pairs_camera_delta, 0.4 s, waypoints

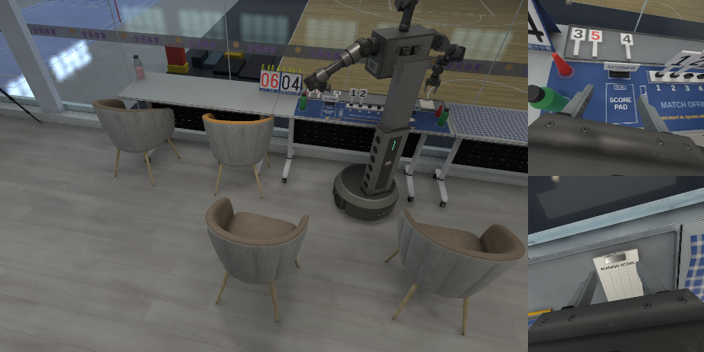R 1441 -730 2935, 0 74 67, 98 15 -16, 69. L 489 -692 2723, 29 9 95, 91 28 -31, 78. Base. Camera 2269, 0 -74 -67

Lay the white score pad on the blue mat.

R: position x=-3 y=+51 z=+47 rotation rx=-0.6 ry=+0.5 rz=-0.3 | base forward=+0 left=+0 turn_left=+0.0
